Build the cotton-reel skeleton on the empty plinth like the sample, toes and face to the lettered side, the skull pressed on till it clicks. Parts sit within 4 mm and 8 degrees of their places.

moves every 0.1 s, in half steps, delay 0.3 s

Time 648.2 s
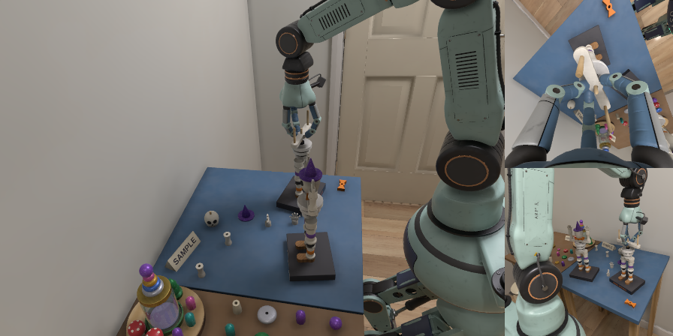C536 R520629467501600499516499401012t500493646i523514647m492505647e584528424

hold
hold
Rt500502499i494497498m505500498
Rt500501500i498499500m502500500
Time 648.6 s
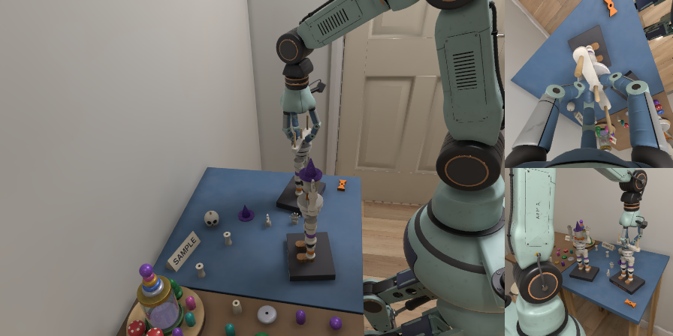C536 R520631467501600499516499401012t500493646i523514647m492505647e584528424

Rt500499500i501501500m499501500
Rt500497500i503501500m497502500
Rt500495500i504502500m495503500
Rt500478500i514508499m481511499
Rt500476501i514508500m481511500
Rt500481500i508504500m485509500
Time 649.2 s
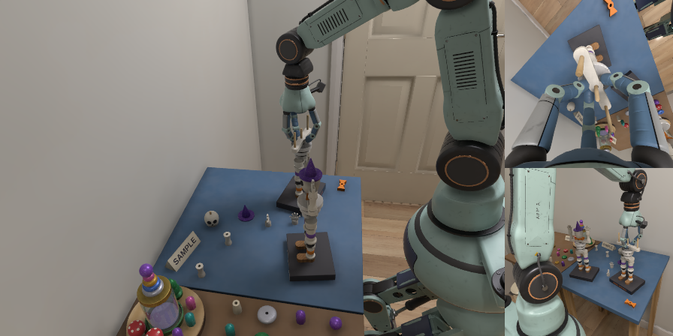C536 R520631467501600499516499401017t500491646i525515647m490506647e584528424

Ri500499500m493504500
Ri494496500
Ri493496500
hold
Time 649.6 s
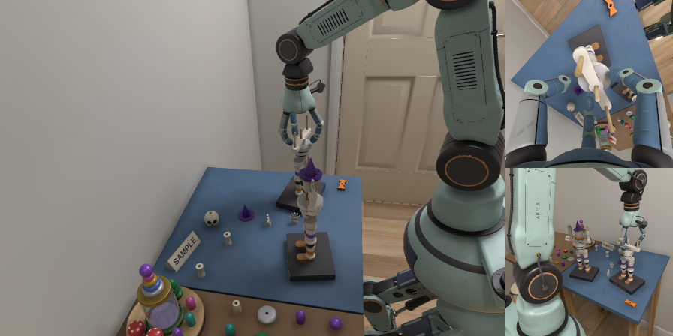C536 R520631467501600499516499401055t500468647i537521647m472516647e584528424

hold
hold
R500484500
R500464500i499500500
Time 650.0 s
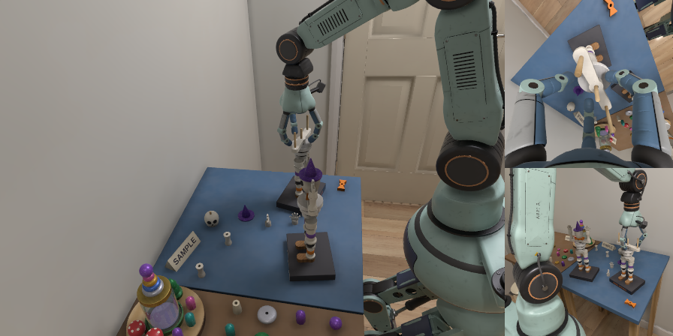C536 R520631467501600499516499401052t500467647i530517647m471517646e584528424

R500438500
R500416500
R502410500
R506422498498504500500i499499500
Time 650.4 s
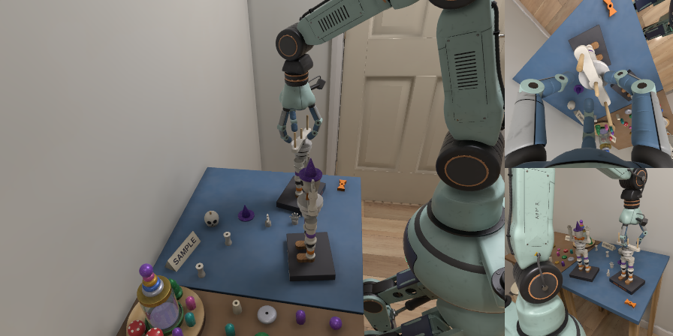C536 R520625467501600499516499401051t500467647i529517647m471517646e587528423

R514450493498510498500t500504499i495497498m505497499
R524478489500516498500t500503500i498498500m503498500
R535516483500524500500t500503499i496498499m504498499
R547546476500532500500t500499500i501500500m499500500
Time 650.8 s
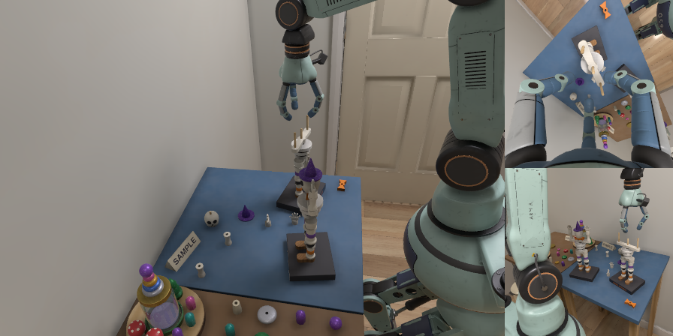C536 R521608467501600499514499401050t500467647i529517647m471517646e591526420

R551562476500534500500t500500501m499500500
R551566480500534500500t500500501i501501501
R550568488500536500500
R548568496502536498500
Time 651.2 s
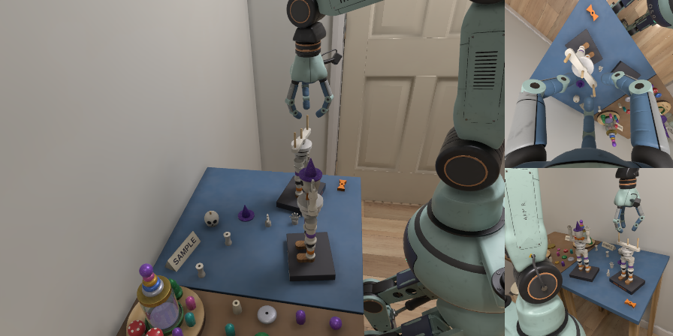C536 R530613462501600499494499400044t500469646i526515646m474515646e598525415

R546566504502534498500
R545566512500534500500
R541568522500536500500
R539566532500536500500
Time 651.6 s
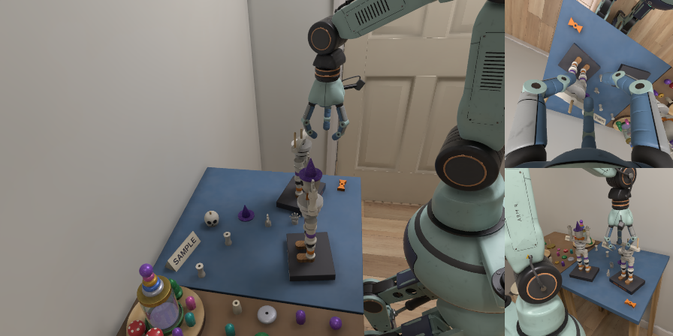C536 R540628460501600499468500405045t500470647i527516647m473515646e600525413

R538566539502534500500
R536568543502534500500
R534578541502532500500
R530586537502528500500
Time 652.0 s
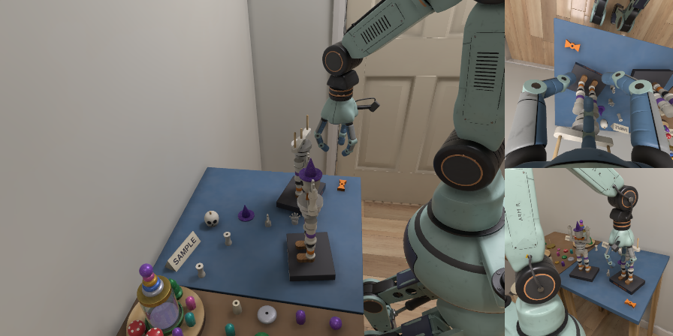C536 R549642466500600499444499417045t500470647i527516647m473515646e594526417

R519582525502518498500
R510574512500510498500
R504554504500504500500
R502532500
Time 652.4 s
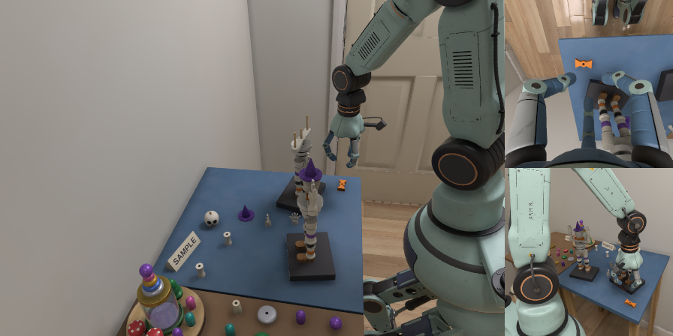C536 R556660474500600499427500432045t500470647i526516647m473515646e583529431

R502514500
R500504500
hold
hold
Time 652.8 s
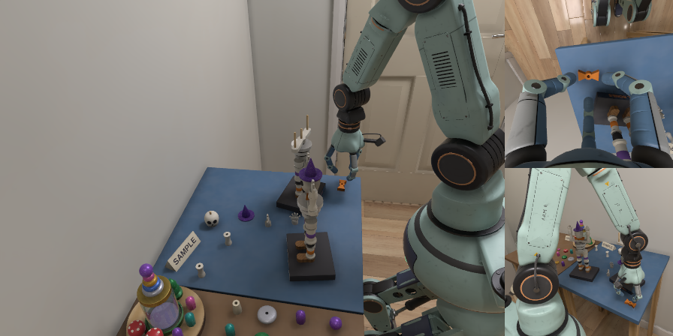C536 R557670474501600499425500434045t500470647i526516647m473515646e578532437

hold
R500516500
R498532500
R498544500
R500548500502500500500
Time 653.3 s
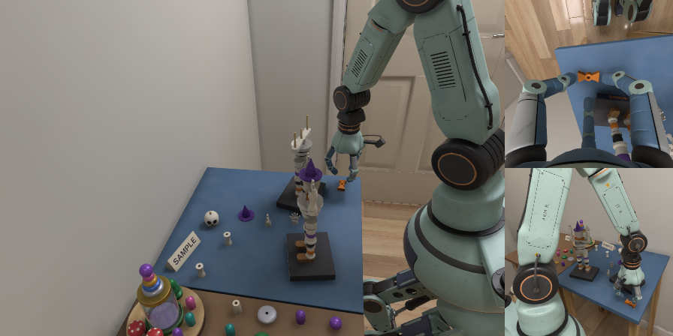C536 R557671475501600499425500434045t500470647i526516647m473515646e578533438

R500540500
R500524500
R500510500
hold
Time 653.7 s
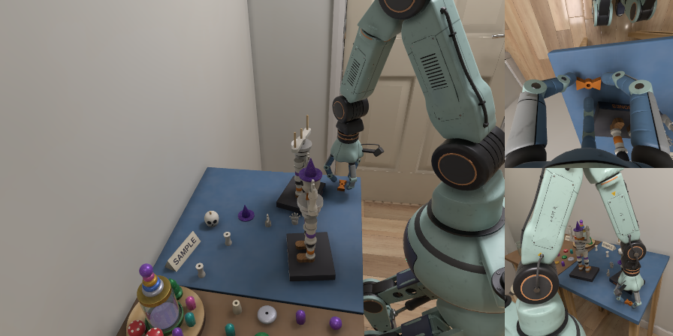C536 R557680475501600500425500434045t500470647i526516647m473515646e571538445

Rt500506500i496497500m503499501
hold
Rt500506500i496497500m504498500
Rt500506500i495497500m505497500
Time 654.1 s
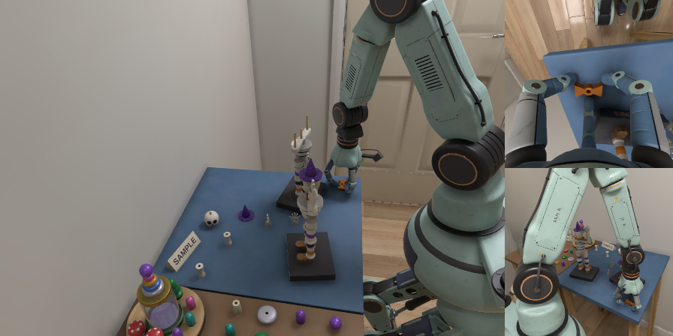C536 R557682474501600500425500434044t500471647i526515647m474515646e571538446

R500502500t500505500i495497500m505497500
Rt500505500m504498500
Rt500505500i495497500m505497500
Rt500505500i495497500
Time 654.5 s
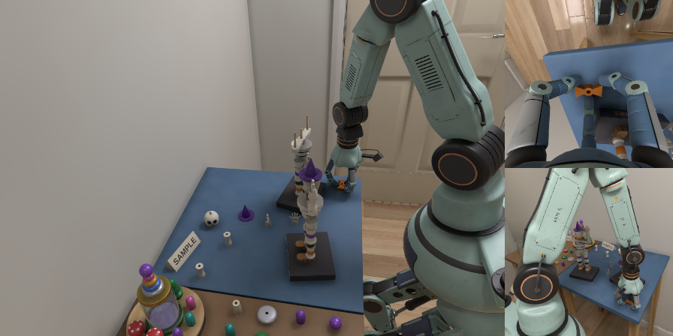C536 R557682475501600500425500434030t500479647i521512647m478512647e571538446

Rt500506500i495497500m501500500
Rt500506500i495498500
Rt500506500i495498500
Rt500506500i495498500
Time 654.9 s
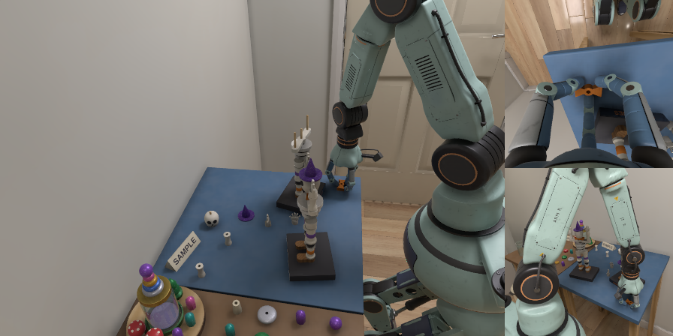C536 R557682475500600500425500434021t500485647i516508647m481511647e571538446

Rt500506500i495497500
Rt500506500i495497500
Rt500505499i494497499
Rt500501499i494497499
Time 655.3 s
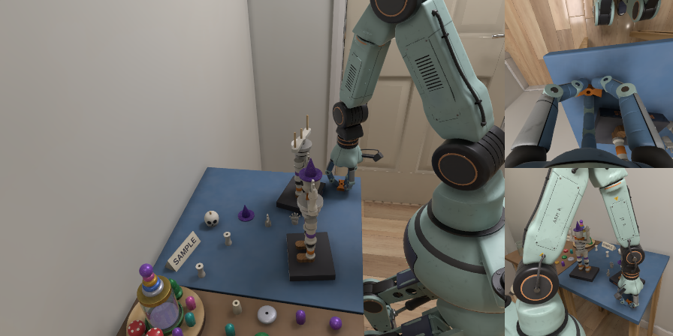C536 R557682475501600500425500434014t500491647i511506647m480512647e571538446

Rt500504498i496498498m505496498
Rt500506497i494497496m507495497
hold
hold
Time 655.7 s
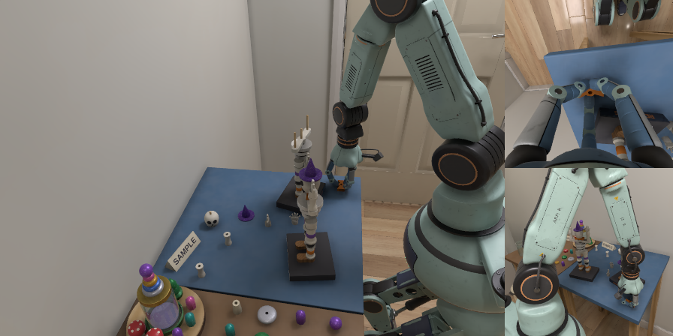C536 R557682475501600500425501434010t500493647i508504647m480512647e571538446

R500486500
R500466500
R500438500
R500414500
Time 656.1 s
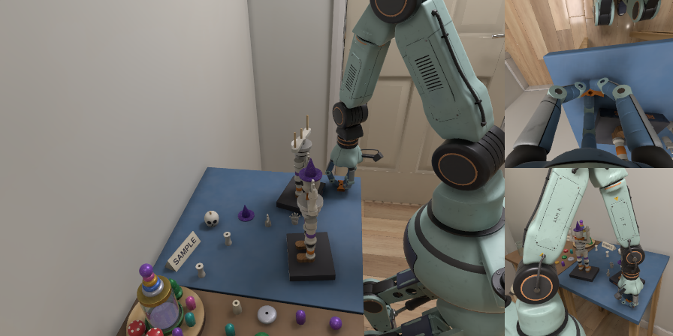C536 R557681475501600500425500434008t500495647i507504647m481512647e571538445

R500400500
R498396500
R494396500
R486398499
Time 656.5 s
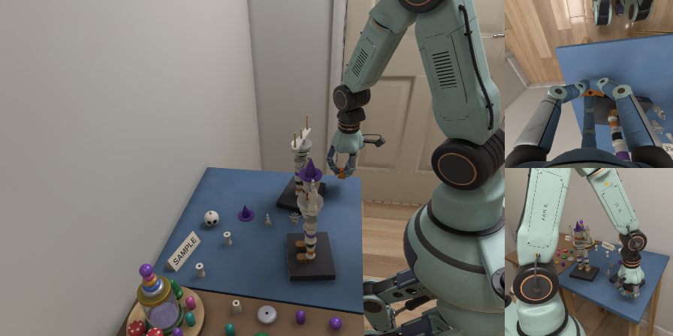C536 R557664475500600500425500434008t500495647i507505647m481512647e583530432

R474402493498502500500
R462404490498506500500
R453408488498506500500
R447410484498506500500
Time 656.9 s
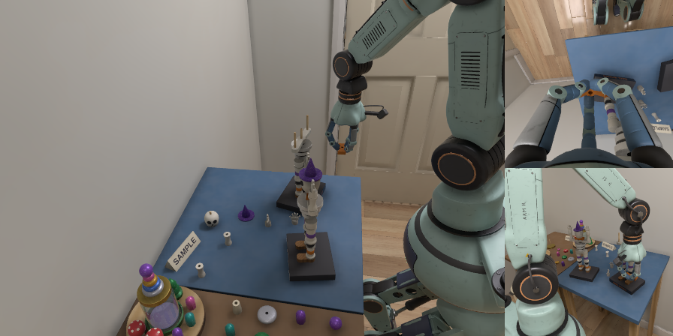C536 R554641474500600500424500435008t500495647i507505647m481512647e594526418

R441416482500506500500
R433424481500508500500
R423442479498510500500
R417462477498510500500
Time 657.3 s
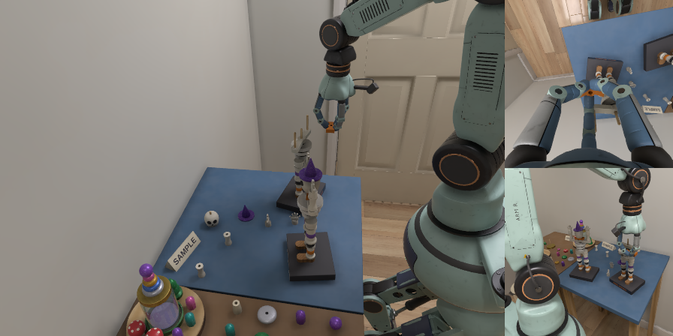C536 R543622471501600500421501439008t500495647i507505647m481512647e598525413

R429490479498508502500
R445510484498506502500
R470522491
R488524496
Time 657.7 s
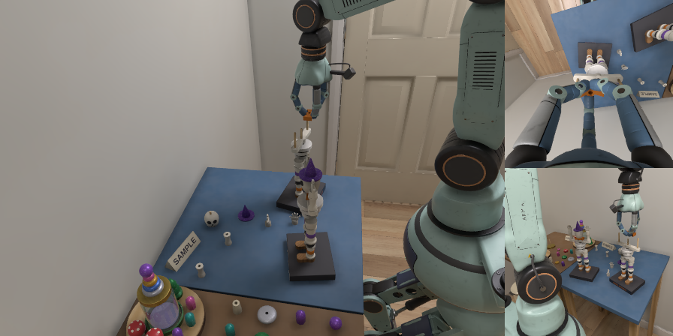C536 R527613467501600500417501444008t500495647i507505647m481512647e594526418

R498514498
R500504500
hold
hold
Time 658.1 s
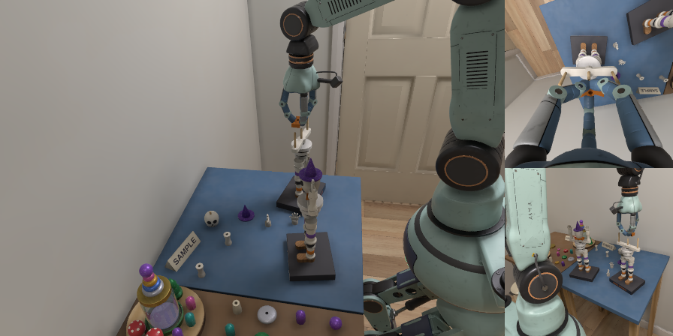C536 R523617465500600500416500445008t500495647i507505647m481512647e591526420

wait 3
R504502500500504502500
R508504498502508504500
R510506498502510506500
R510506498500510506500
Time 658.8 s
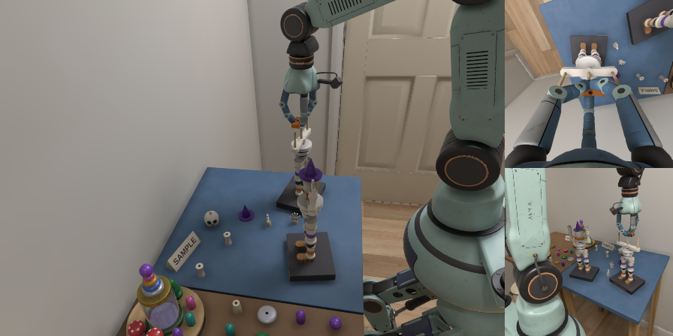C536 R523617466500600499416500446008t500495647i507505647m481512647e591526420

R508512500500506504500
R504516500
R500520500
R500524500
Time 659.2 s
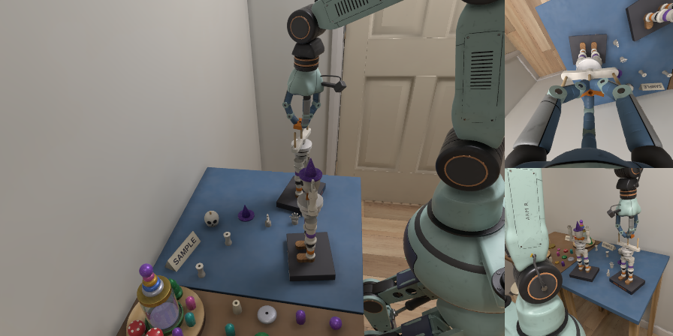C536 R525619465496600501412497452008t500495647i507505647m481512647e594526418

R500530500
R500532498500502502500
R500524500
R500514500500500500500
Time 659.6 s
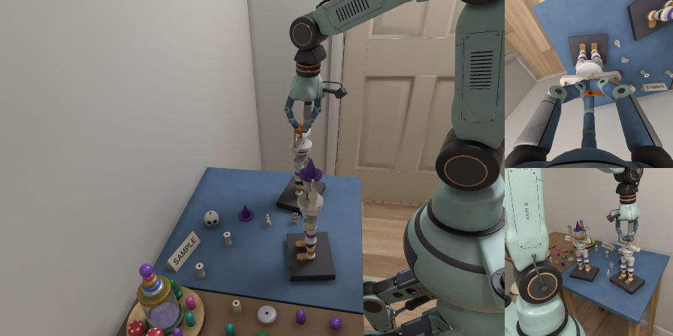C536 R525624465496600501412497452008t500495647i507505647m481512647e592526419

hold
hold
Rt500504498i496497498m505497498
Rt500501499i498499499m502499499
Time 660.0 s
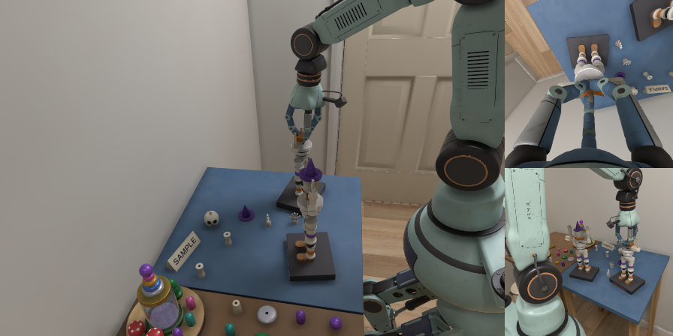C536 R525628465495600501412496452008t500495647i507504646m481512647e591526420

Rt500499500i501501500m499501500
Rt500497500i503502500m497502500
Rt500495500i505503500m496502500
Rt500480500i517510500m486508500
Rt500476500i526515500m484509500
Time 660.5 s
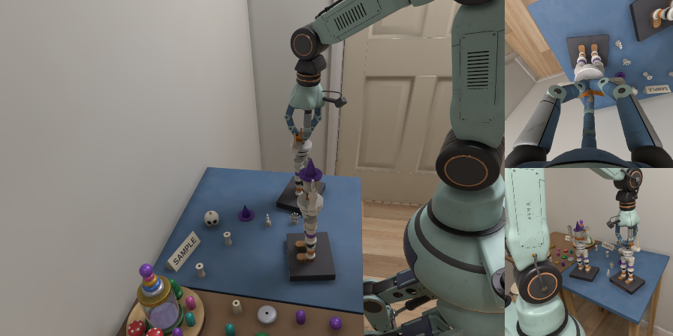C536 R525628465495600501412496452011t500493647i508505646m479513647e591526420

Rt500480500i521512500m489506500
Ri509505500m498501499
Rm505497500
Ri498499501m506496500
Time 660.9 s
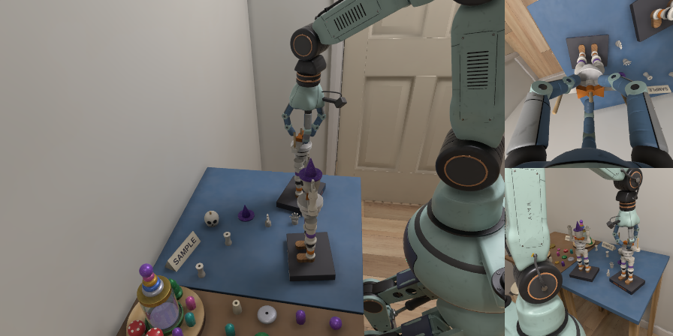C536 R525628465495600501412496452053t500470647i529517646m465520647e591526420

hold
hold
Ri499499500
hold
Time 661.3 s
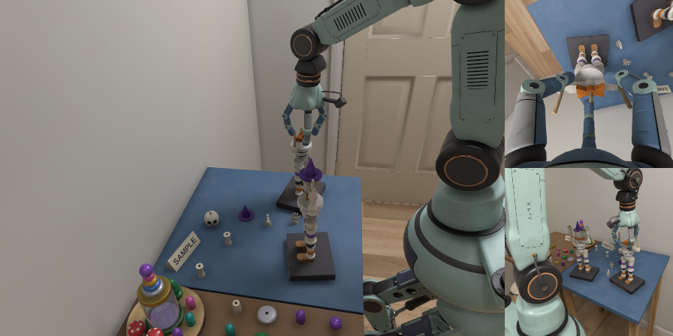C536 R525628465495600501412496452052t500467647i530517647m470517647e591526420

hold
R500484500
R500464500
R500440500
R498424498t500497500i502501500m498501500
R488434494500504500500
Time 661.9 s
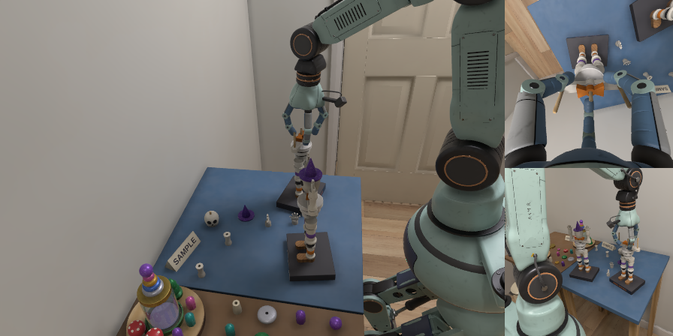C536 R525626465495600501412496452050t500467647i529517647m471517647e593526419

R472458491500510500500
R451500486500518498500
R435536481498522498500
R427558477498524498500
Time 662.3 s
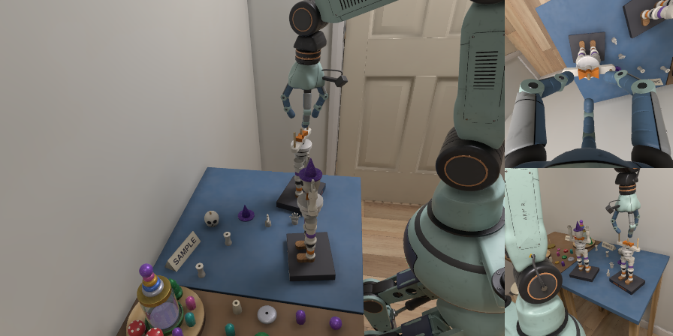C536 R523612464495600501411496454054t500465647i530517647m470517647e595526417

R423566475500526500500
R423568475500528500500
R423568475498528500500
R421568475498528500500
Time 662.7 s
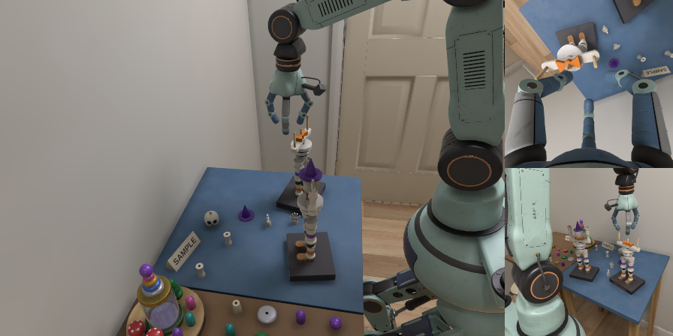C536 R509620460497600501405498470055t500464647i531518647m469518647e582529424

R421570475500528500500
R421570475500528500500
R423568475498526502500
R423570475498528500500
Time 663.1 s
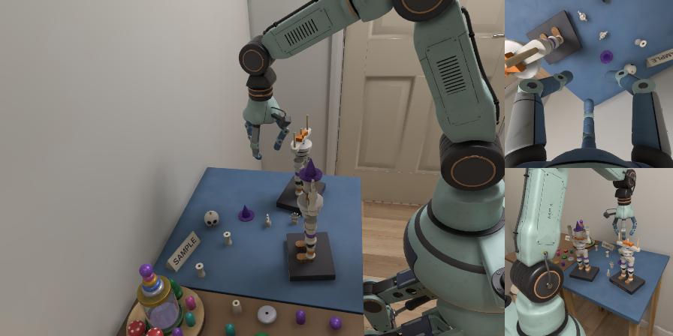C536 R492634455499600501400499491055t500464647i531518647m469518647e565537428

R423570475498528500500
R421570475500526500500
R423566475500526502500
R431560479500524502500
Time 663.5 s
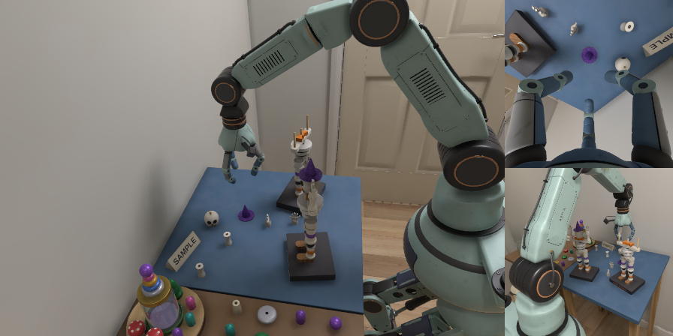C536 R475649450500600501401500512055t500464647i531518647m469518647e547549430

R443552482498520500500
R459536488498514500500
R476522493500510502500
R490508496
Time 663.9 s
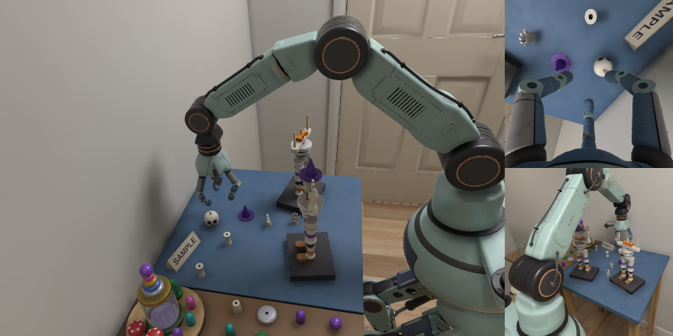C536 R459663445501600501405501530055t500464647i531518647m469518647e534564430

hold
R500500500
hold
hold
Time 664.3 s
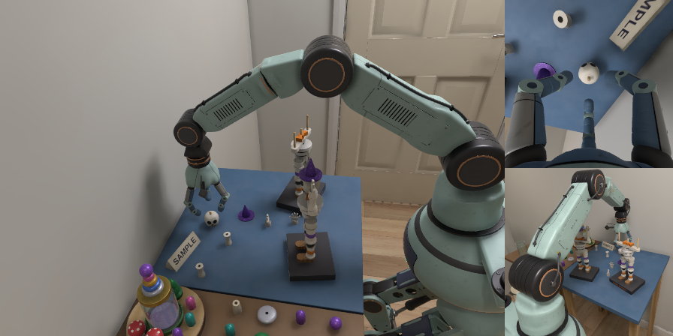C536 R454667443501600501407500536055t500464647i531518647m469518647e531567429

hold
R500514502500498500500
R500530502
R500542500
R500546500
R500536500
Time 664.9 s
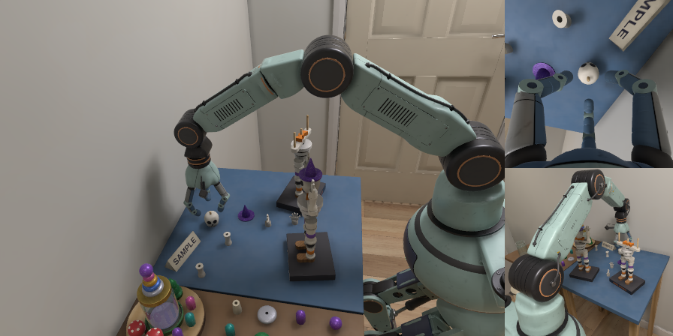C536 R454670443500600501406500535055t500464647i531518647m469518647e530568430

R500522500
R500510500
hold
hold
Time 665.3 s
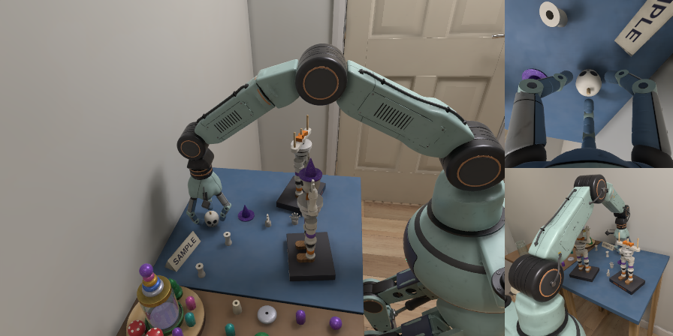C536 R454678443501600501406500535055t500464647i531518647m469518647e528572430

Rt500506500i495497500m505497500
hold
Rt500506500i495497500
Rt500506500i495497500m505497500
Rt500506500i495497500m505497500
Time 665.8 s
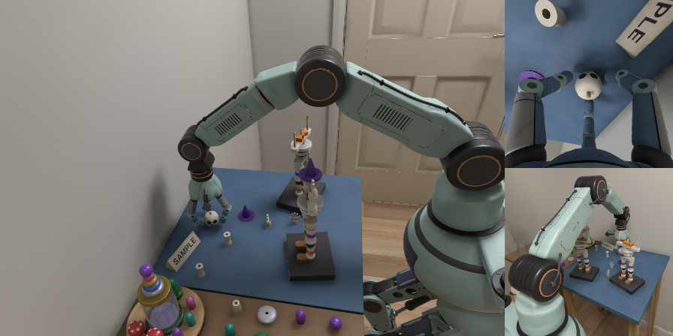C536 R454679443500600501406500535050t500467647i529517647m471517647e528572430

Rt500506500i495497500m505497500
Rt500502499i498499499m501499499
Rt500505498i494496497m505497498
Rt500506497i493495496m507496497
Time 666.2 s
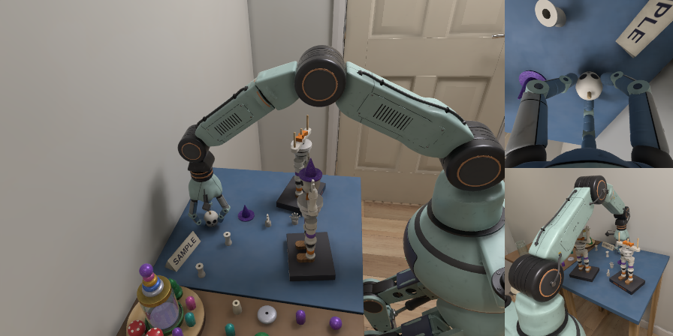C536 R454679443500600501406500535039t500473648i524514648m476514647e528572430

Ri493495497
Ri494496498m506497498
hold
hold
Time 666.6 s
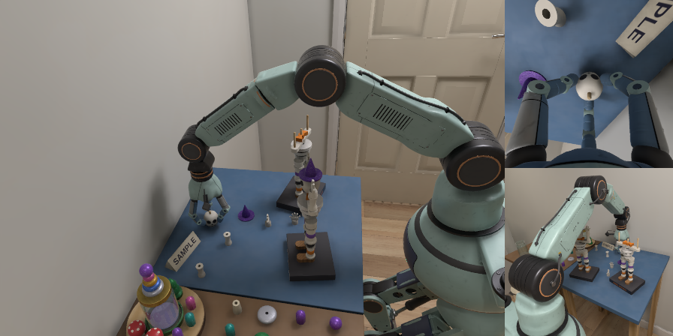C536 R454679443500600501406500535038t500474647i524514647m477513647e528572430

R510488504500494500500t500511496i485491494m514492494
R522474509500490500500t500520491i475485486m524486486
R543454516500484500500t500527486i467480478m532481479
R557438522500478500500t500524488i470483481m528483482
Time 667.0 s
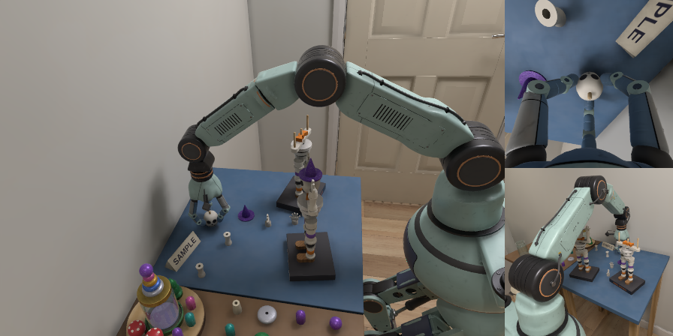C536 R455678444500600501406500533037t500474646i524514647m477514647e529571430

R565428525500474500500t500520491i474486486m523485487
R567424525500472498500t500522490i471484484m526484485
R567424527500472498500t500525488i468482481m529482482
R569424527500470498500t500526487i467482479m530481481
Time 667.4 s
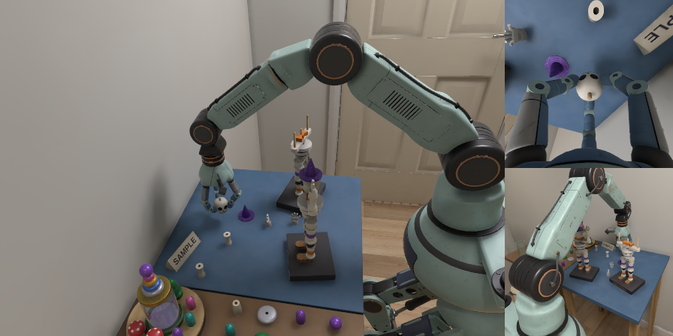C536 R466665448499600501402499518035t500475646i523513646m479513646e539557431

R569424525500472498500
R567424525500472498500
R567424527500472498500
R569424527500472498500
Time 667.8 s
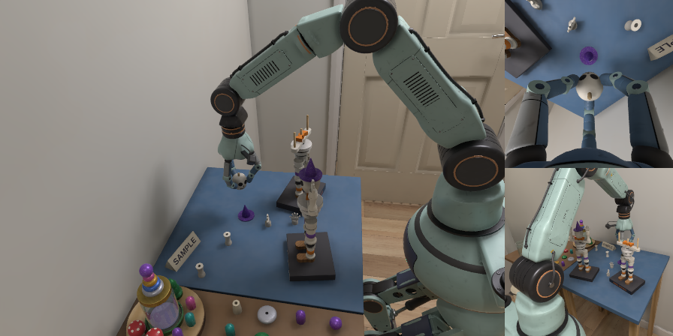C536 R481649453500600500400500497035t500475646i523513646m479513646e554543431

R569424525500472498500
R567424525500472498500
R567424527500472498500
R567424527500472498500
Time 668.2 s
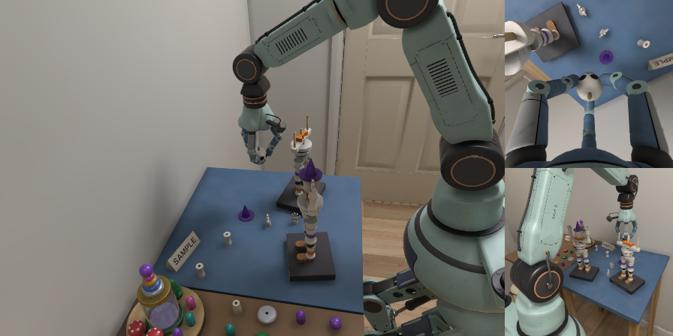C536 R496632459500600500403500475035t500475646i523513646m479513646e570534428

R563428525500472498500
R557436522500476498500
R547460518500480498500
R535486515500486500500
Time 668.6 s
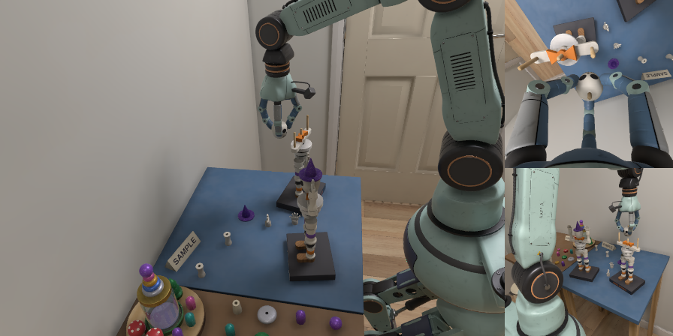C536 R511616464500600500410500456035t500475646i523513646m479513646e584528424

R518506509500492500500t500524489i469484482m527482483
R508516504t500519492i475487487m521485488
R502514500502500498500
hold
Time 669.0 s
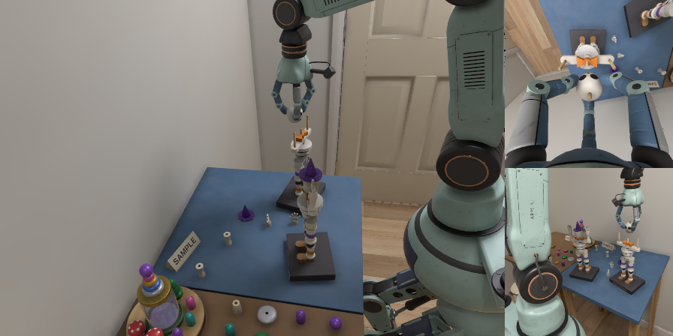C536 R519611467500600500416499446035t500475646i523513646m479513646e589527421

hold
hold
hold
hold
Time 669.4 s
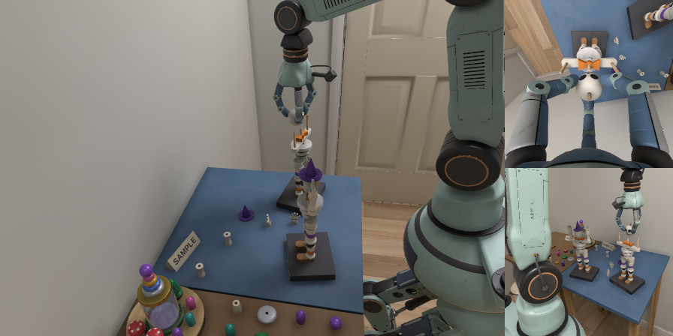C536 R519613467500600501416501446035t500475646i523513646m478513646e589527421

hold
R506502498500504500500
R512506496500508498500
R516508493498510498500
R514510493498508498500
R510512496
R504514498500502500500
R500518500
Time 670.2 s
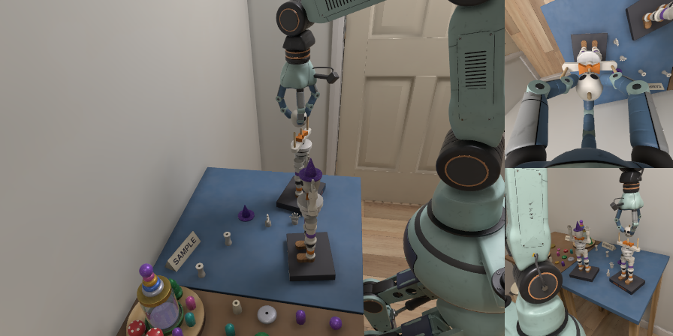C536 R522614466501600500413501451035t500475646i523513646m478513646e590527420

R498520500
R500516500
R500510500
hold
